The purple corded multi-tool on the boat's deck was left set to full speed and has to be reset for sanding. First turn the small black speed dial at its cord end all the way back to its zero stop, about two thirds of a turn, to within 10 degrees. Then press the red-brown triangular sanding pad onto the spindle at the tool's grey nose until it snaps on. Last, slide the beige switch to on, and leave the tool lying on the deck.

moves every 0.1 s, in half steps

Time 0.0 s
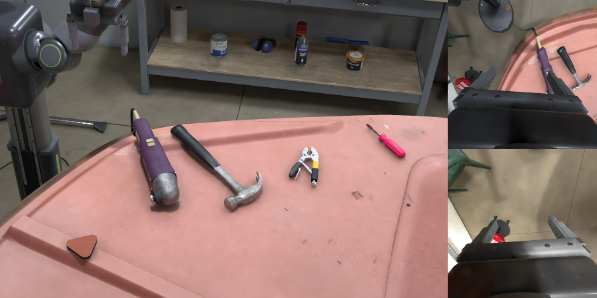C538 R253808534500600500599500484110e255779603 L431692593500600500599500484110e450664659

R497498504 L497498504
R497494504 L497494504
R497480504e501478496 L497480505e496478497
R500468502e502464498 L497468505e499464496
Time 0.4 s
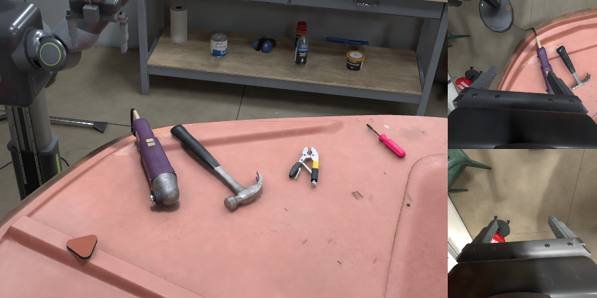C538 R253804534500600500599500484110e255778602 L431689593500600500599500484110e450662659

R499466504e502462498 L499466506e499462496
R499478504e500474498 L499478506e497474495
L499490504e497486495
R498498502
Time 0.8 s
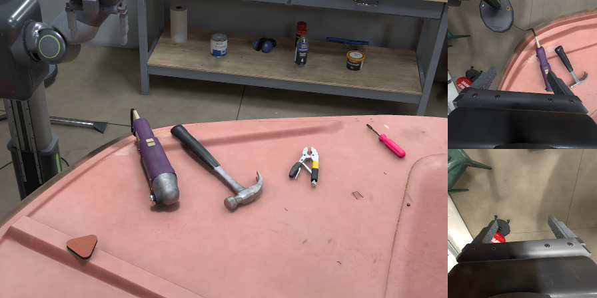C538 R253801534500600500599500484110e255772603 L431685594500600500599500484110e451657659

hold
hold
L497498505
L505508497500496498471
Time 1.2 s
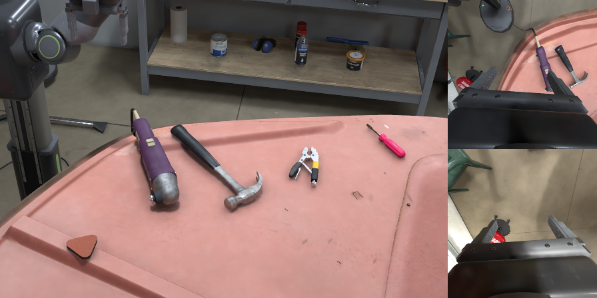C538 R253801534500600500599500484110e255772603 L431685593500600500599500485110e450657659

L522536474501486496500
L536558452501478496500
L542566443499476494500
L544566443500476492500
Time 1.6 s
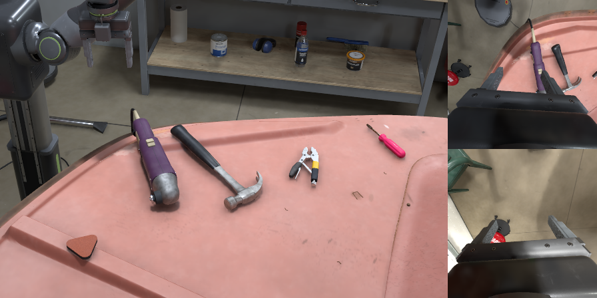C538 R253801534500600500599500484110e255772603 L439698582504600501600496500081e455661652

L543564447500476490500
L541562449498478487500
L540562451499480485500
L543562449499482485500
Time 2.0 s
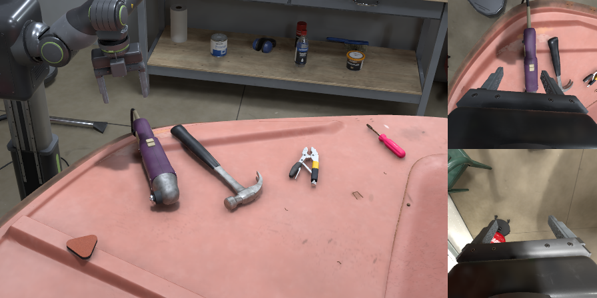C538 R253801534500600500599500484110e255772603 L448711571511599503598489515081e454662642

L543564447499484484500
L543564445499484484500
L543562445498486481500
L541558449497488483500
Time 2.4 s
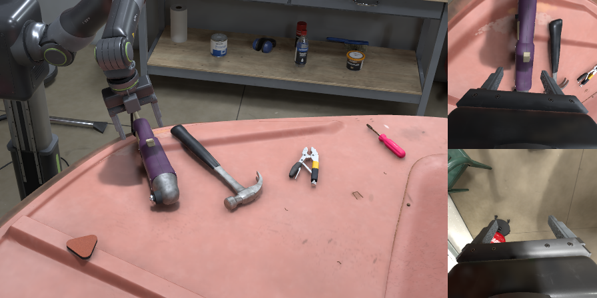C538 R253801534500600500599500484110e255772603 L459727557524597506593475528081e447658629

L532546462499492485500
L522530474500496490500
L511514486499498494500
L505506497
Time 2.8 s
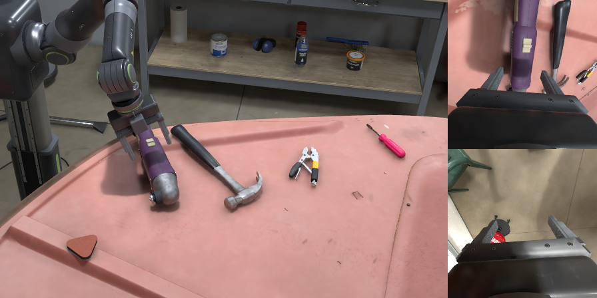C538 R253801534500600500599500484110e255773603 L463733551529595508590470531081e441659618

hold
hold
hold
hold
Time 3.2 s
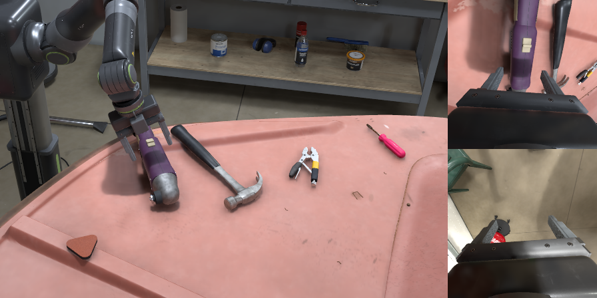C538 R253801534500600500599500484110e255773603 L464734551530595507590470531081e441659618

hold
hold
L496496507
L496494509
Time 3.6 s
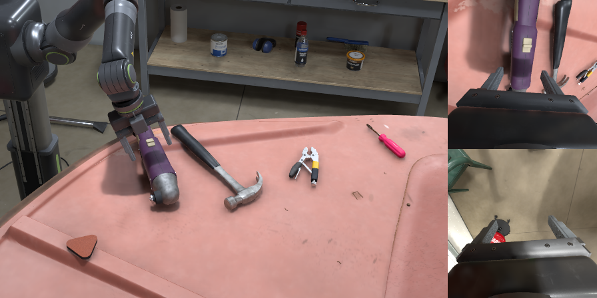C538 R253801534500600500599500484110e255773603 L464734551530595507590470531081e441659618

hold
hold
hold
L501518504498498498495
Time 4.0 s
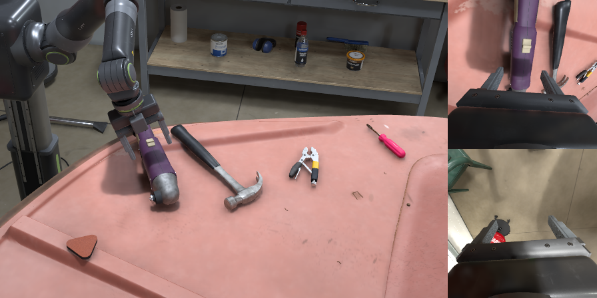C538 R253801534500600500599500484110e255773603 L464734552530595507590470531081e441659619

L507538505
L511546506
L511544506
R499498504 L509538508
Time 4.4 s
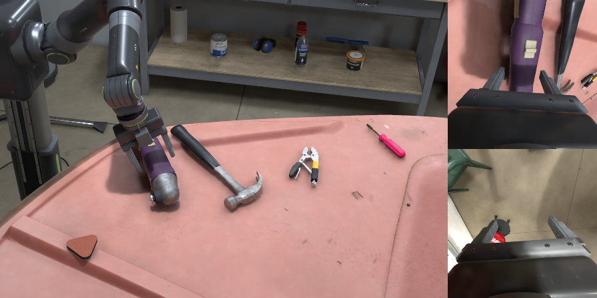C538 R253801534500600500599500484110e255773603 L466744552530595507590469532076e443662617

L505528507
L501512506
hold
L497496505
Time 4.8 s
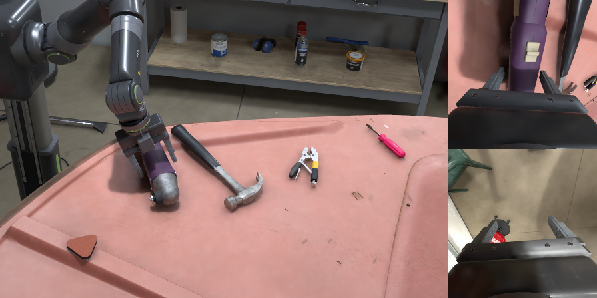C538 R253801534500600500599500484110e255773603 L467747552531595507589469532076e444663616

L497498505500500500460
L499498506500500500460
L499498504500500500460
hold
L497496505500500500460
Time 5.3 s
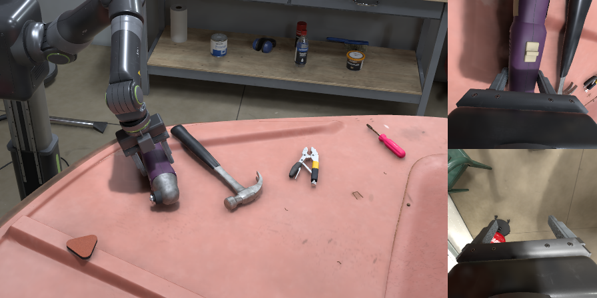C538 R253801534500600500599500484110e255773603 L467747552530595507590469532060e444663616

L497496505500500500490
L497496505496500507490
L499496506492500521490
L503494507488500532500
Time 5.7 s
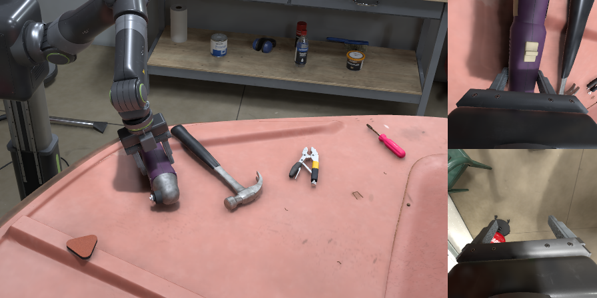C538 R253801534500600500599500484110e255773603 L467747552524597504591476533059e447665618

L505494507487500536500
L503494507487500534500
L503494507488500532500
L503496507487500534500
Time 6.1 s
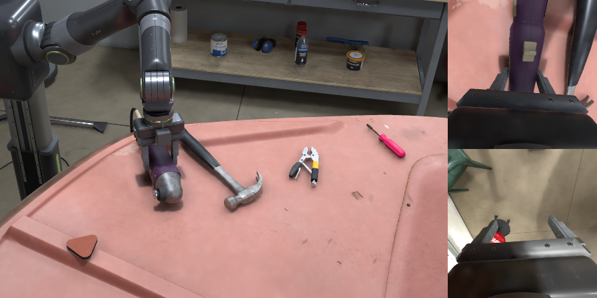C538 R253801534500600500599500484110e255773603 L468746553497600495594504534058e458673626

L503498507487500536500
L503498507487500536500
L503500507487500534500
L503500507488500532490
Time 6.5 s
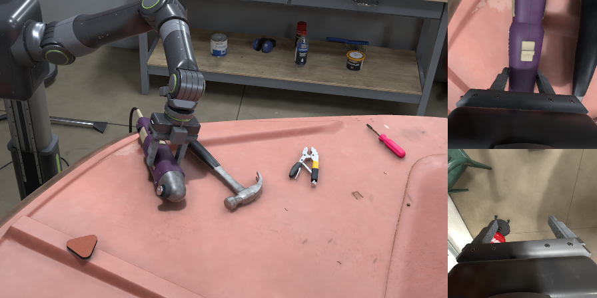C538 R253801534500600500599500484110e255772603 L470746553470594486589533532057e465682631

L503500507488498532500
L501500506491498525523
L499500506496500511500
hold
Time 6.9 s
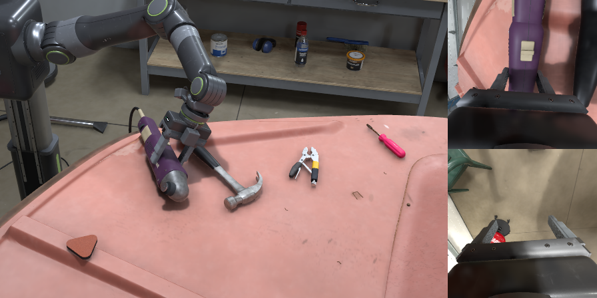C538 R253801534500600500599500484110e255772603 L471746553453586479581551530058e467686631

L495500505
hold
hold
L496498511504500493500
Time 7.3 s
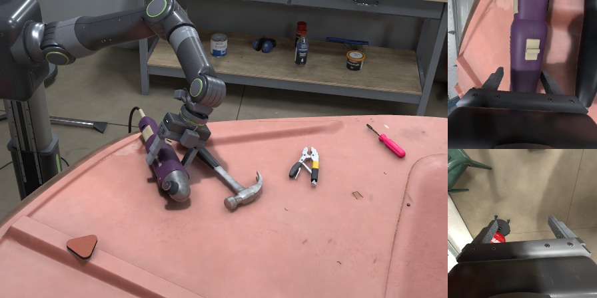C538 R253801534500600500599500484110e254772603 L471747552454586480581550530080e467686631

L496498511508500479500
L494498509510500469500
L494496509511500467500
L496496509511500467500
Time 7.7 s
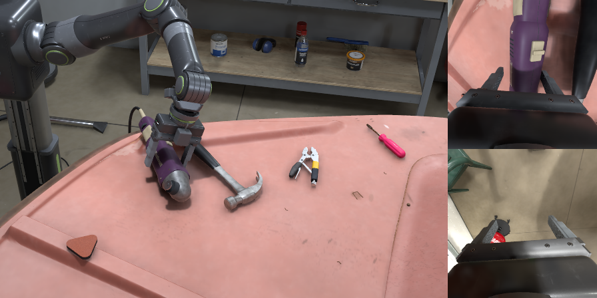C538 R253801534500600500599500484110e254773603 L471747553472595486589531533080e465682631

L498496510511500467500
L498498508511500467500
L498498508512502468500
L498498508512502468500
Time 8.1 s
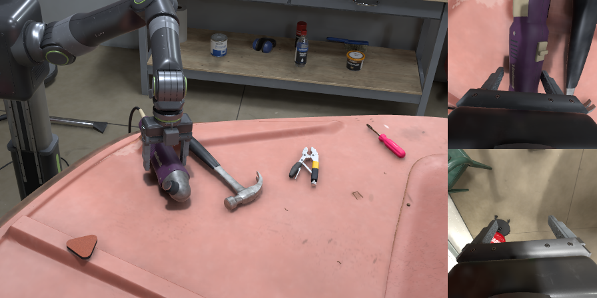C538 R253801534500600500599500484110e255772603 L471747553493600493594509534080e459674627

L498496508511500467500
L499496506511500467500
L498496508511500467500
L499496506509500475500
